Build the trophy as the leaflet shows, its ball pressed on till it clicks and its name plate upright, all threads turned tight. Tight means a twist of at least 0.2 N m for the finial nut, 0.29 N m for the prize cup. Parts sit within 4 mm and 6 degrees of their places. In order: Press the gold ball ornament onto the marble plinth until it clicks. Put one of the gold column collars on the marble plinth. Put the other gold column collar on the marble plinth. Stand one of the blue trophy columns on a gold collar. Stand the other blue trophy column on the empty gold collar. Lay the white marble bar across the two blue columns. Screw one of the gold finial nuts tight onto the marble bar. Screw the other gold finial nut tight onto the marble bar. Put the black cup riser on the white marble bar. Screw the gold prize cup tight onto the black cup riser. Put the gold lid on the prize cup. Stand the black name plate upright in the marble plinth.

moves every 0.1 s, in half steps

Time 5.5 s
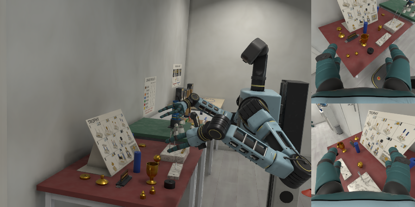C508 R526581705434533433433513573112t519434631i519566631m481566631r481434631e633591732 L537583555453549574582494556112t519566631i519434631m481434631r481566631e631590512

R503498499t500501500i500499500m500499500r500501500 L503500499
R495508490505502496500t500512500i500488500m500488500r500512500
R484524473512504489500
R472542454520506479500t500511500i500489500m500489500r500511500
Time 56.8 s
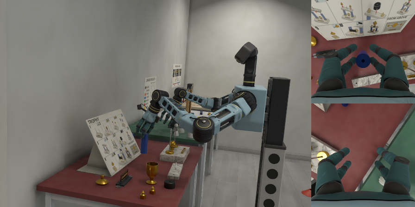C508 R523607777460591489467497594060t519462631i519538631m481538631r481461631e615578806 L492598661463591517541500591027t519522631i519479631m481477632r481523632e562577601

L552436605500522500500m500507498
L555436605500522500500
L557440606500520500500m500508498r500493498
L557440606501520498500e463466567
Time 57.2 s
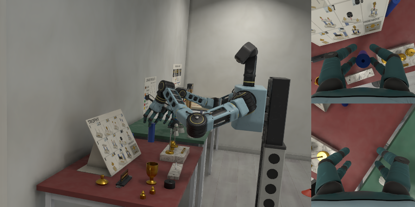C508 R523607777460591489467497594060t519462631i519538631m481538631r481461631e615578806 L501588679465591521552500585027t519522631i519479631m481477632r481523632e556574611

L559442605501520498500r500492497e465452561
L559444605501522498500m500508497e469444558
L562446605500522500500m500509497r500491497e472438556
L563450603500524500500e477444568
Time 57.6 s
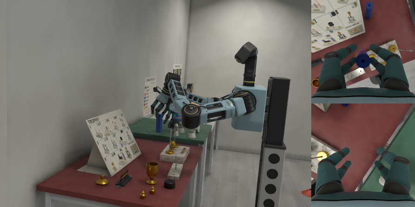C508 R523607777460591489467497594060t519462631i519538631m481538631r481461631e615578806 L511578698468592525562500578027t519522631i519479631m481477631r481523631e550565622

L565452604503524499500e482452574
L567456605503526499500e488452573
L568462606503526499500m500509497r500490497e493452576
L571470605502528501500
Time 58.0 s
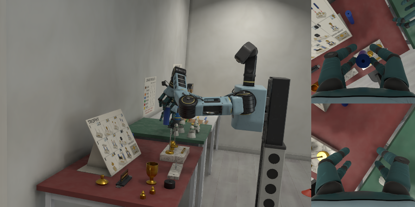C508 R523607777460591489467497594060t519462631i519538631m481538631r481461631e615578806 L522571717472592529573500568027t519522631i519479631m481477631r481523631e547556634

L573482602502530501500m500510497
L572494596502530501500m500510498r500489497
L562506578503528499500
L548512558503522499500m500511498
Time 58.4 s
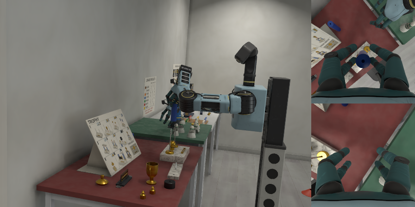C508 R523607777460591489467497594060t519462631i519538631m481538631r481461631e615578806 L533569735478592533584501555027t519522631i519479631m481477631r481523631e548552648

L529510532503514499500
Lr500488497
hold
Lm500512497
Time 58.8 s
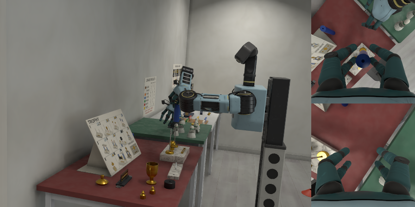C508 R523607777460591489467497594060t519462631i519538631m481538631r481461631e615578806 L537570739480591535587500549027t519522631i519479631m481477632r481523631e548553651

Lr500488497
Lm500512496
Lr500487497
Lm500512496
L500498496m500512496
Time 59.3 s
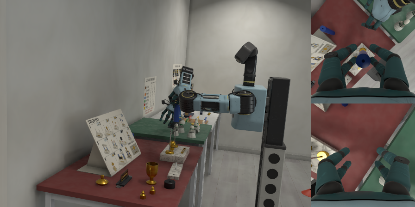C508 R523607777460591489467497594060t519462631i519538631m481538631r481461631e615578806 L537570739480591535587500549027t519522631i519479631m481477631r481523632e548553651

Lm500513496
Lr500486496
L502498497
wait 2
L502502497r500485495
L503506495503500499500
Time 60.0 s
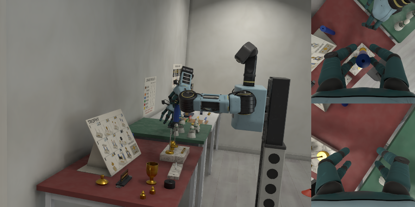C508 R523607777460591489467497594060t519462631i519538631m481538631r481461631e615578806 L537570739480591536587500549027t519522631i519479631m481478631r481523632e548553650

L503510495m500514496
L503510495r500485495
L502510497
L502510497r500484495
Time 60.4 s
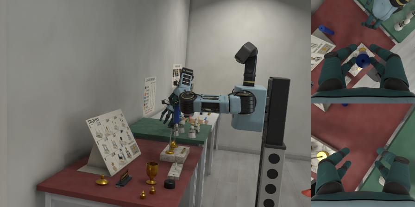C508 R523607777460591489467497594060t519462631i519538631m481538631r481461631e615578806 L537572739480591537587499549027t519522631i519479631m481477631r481523631e548555649

L499512497
L500512496m500515495
L500512496
L502510497r500484494
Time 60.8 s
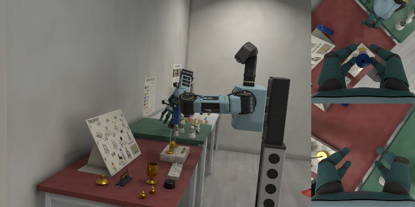C508 R523607777460591489467497594060t519462631i519538631m481538631r481461631e615578806 L537574738480591536587499549027t519522631i519479631m481477631r481523631e548556649

hold
L503502499
Lm500516495r500484494
hold
hold
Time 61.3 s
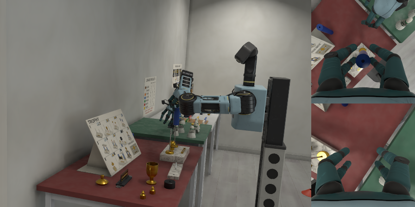C508 R523607777460591489467497594060t519462631i519538631m481538631r481461631e615578806 L537575739480591536587499550027t519522631i519479631m481477631r481522631e548556648

L502510497r500483495
L502524497
L502544497
L502562497m500517494r500483494e504538490
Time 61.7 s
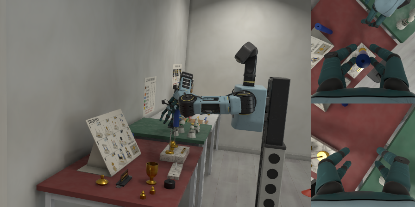C508 R523607777460591489467497594060t519462631i519538631m481538631r481461631e615578806 L537579739480591537587499550027t519522631i519479631m481477631r481522631e548558648

L499580497e506548487
L500596496
L502602497r500482494
L504600498m500517494
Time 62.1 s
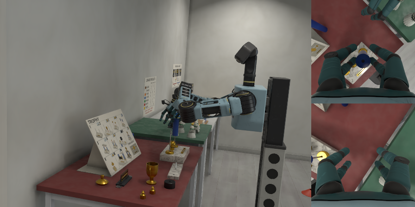C508 R523607777460591489467497594060t519462631i519538631m481538631r481461631e615578806 L537595739480591536587499549027t519522631i519479631m481478631r481522631e549567645

L502580497
L502558497m500518494
L502534497
hold
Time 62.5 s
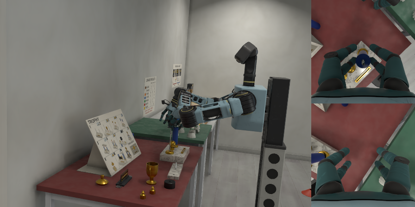C508 R523607777460591489467497594060t519462631i519538631m481538631r481461631e615578806 L537607738480591536587499549027t519522631i519479631m481478631r481522631e551572643

L501506498
Lr500481494
hold
hold
Lt500511500i500488501m500489500r500511500
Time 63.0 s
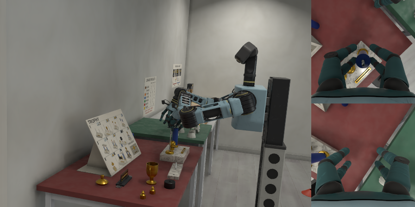C508 R523607777459591489467497594060t519462631i519538631m481538631r481461631e615578806 L537607739480591536587499549027t519522631i519479631m481478631r481522631e551572643

Lm500488500
Li500490500m500488500r500512500
L502498497m500489500r500511500
Lm500497500r500504500
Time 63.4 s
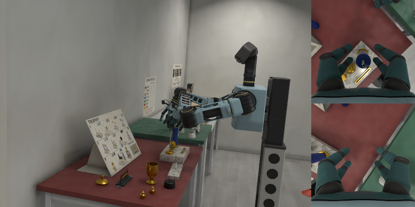C508 R523607777460591489467497594060t519462631i519538631m481538631r481461631e615578806 L537607738480591536587499549048t519532631i519468631m481465631r481535631e551572643

Lm500501500r500500499
Lr500497500
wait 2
R480498483501502503500t500505500i500495500m500495500r500505500 L505484492t500506500i500494500m500495500r500505500
R457500466501500506500 L508468484500502500500t500511500i500490500m500490500r500510500
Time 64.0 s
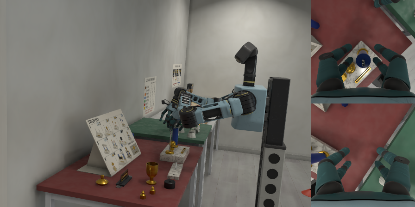C508 R522607776459591489467497594059t519463631i519538631m481537631r481462632e614578806 L537607738480591536587499549051t519533631i519467631m481466631r481533631e551572643

R431500445499500513500i500495500 L509448470499504502500i500490500
R412500429496498518500t500503500i500496500m500496500r500504500 L507436455498508503500
R400500422492496524500t500507499i500489498m500489498r500511498 L502432428495514508500t500502500
R395500418489494526500t500501500i500499500m500499500r500502500 L493436401493520512500e493482420
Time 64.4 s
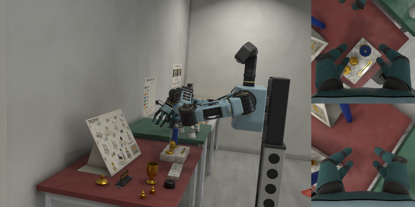C508 R508607766452587486467496594047t519469631i519531631m481531631r481468631e604580798 L538597731480591536589502546069t519543631i519458631m481457631r481542631e549568638

R394502417489494526500t500499500m500502500 L485450380493522512500e501488397
R393502415488496528500 L482466369493524512500
R395504416488496528500 L480486365491524511500
R394506417487496529500 L478502364490524513500
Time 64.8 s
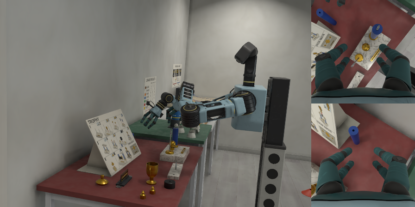C508 R489608752441578478464499593048t519468631i519532631m481532631r481468631e593582786 L535590710477590536594510533070t519543631i519457631m481457631r481543631e551566618

R397510420487494532500 L480518365490524513500
R403512425486494534500 L481530368490522513500
R425512442487496532500 L484542370488522511500
R451512462489498529500 L485550373488522511500
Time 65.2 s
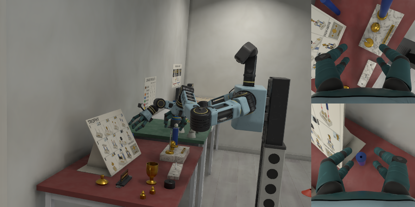C508 R472610738430565470460500592048t519468631i519532631m481532631r481468631e585581772 L532595687475590535596519519070t519543631i519457631m481457631r481543631e561565596

R477506481493500519500 L488554375488522511500
L492554377490520513500
L492552377490518513500
L492550384491518511500
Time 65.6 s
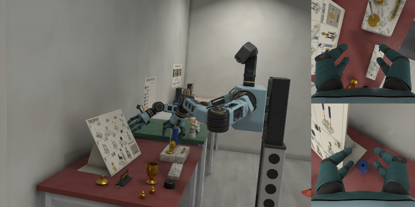C508 R468611736425558468460500592048t519468631i519532631m481532631r481468631e585582769 L530604666473590533596527506070t519543631i519457631m481457631r481543631e577561579

R502500501 L493540401493514507500
L497530425494510506500
L499518457
hold
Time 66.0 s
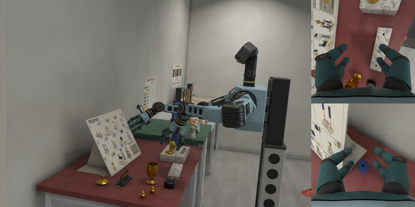C508 R468611736425558468460500592048t519468631i519532631m481532631r481468631e585582769 L529610651471590532595531498070t519543631i519457631m481457631r481543631e589554572

L500502496
hold
hold
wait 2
L502498504
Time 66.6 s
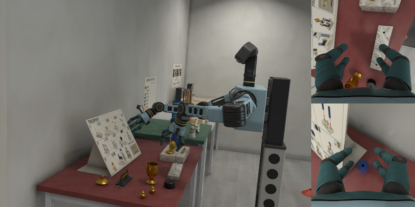C508 R468611736425558468460500592048t519468631i519532631m481532631r481468631e585582769 L529611650471591531595531498070t519543631i519457631m481457631r481543631e589554571

L504498505
hold
hold
hold
R504512500
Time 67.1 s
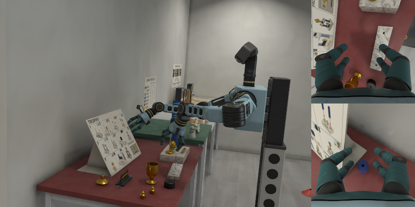C508 R468611736425558468460500592048t519468631i519532631m481532631r481468631e585582769 L529611651471591531595531498070t519543631i519457631m481457631r481543631e589554571

R504524500
R504536500
R502536501
R503532502
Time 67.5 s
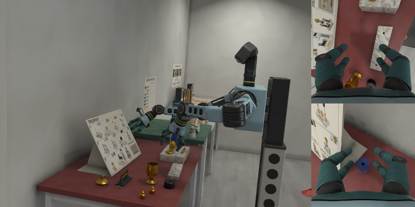C508 R468616736425558468460500592048t519468631i519532631m481532631r481468631e585584768 L529611651471591531595531498070t519543631i519457631m481457631r481543631e589554571

R503524502
R504514500
hold
hold
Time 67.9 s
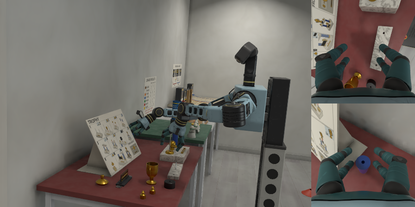C508 R468620736425558468460500592048t519468631i519532631m481532631r481468631e585585767 L529611651471591531595531498070t519543631i519457631m481457631r481543631e589554571

hold
Rt500506500i500494500m500494500r500506499
Rt500511500i500490500m500489500
Rt500507500i500495500
Rt500505500i500495500m500495500r500505500
